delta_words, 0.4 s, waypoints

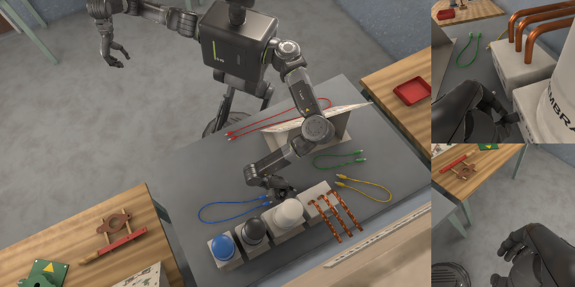R -456 886 810, 48 88 -1, -73 39 -56, 28, tips 15 25 124, 21 69 125, 4 68 125, -12 69 122, -28 71 110. L 219 1203 274, 18 87 -46, -90 -5 -44, 1, tips 13 -37 123, 15 -62 126, 6 -45 66, -10 -41 57, -22 -41 53. Base. Camera 2089, -6 91 41, 100 6 0

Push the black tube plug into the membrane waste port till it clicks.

R near 1 tipaway 0 open 1t500500500i500500500m500500500r500500500l500500500 L up 1 near 12 tipnear 1 close 1t507464479i509543474m500499497r500500499l500499499
